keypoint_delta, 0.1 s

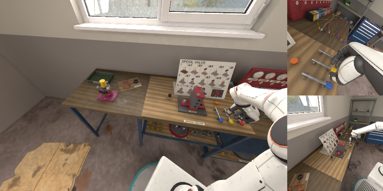R 632 591 363, 2 99 14, 98 1 -21, 28, tips 21 42 176, 34 91 178, 9 91 178, -14 57 94, -30 55 84. Base. Camera 687, 0 73 69, 100 0 0

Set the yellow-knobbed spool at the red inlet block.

R521511499497501504507499505t500500500l500500500 B500500500
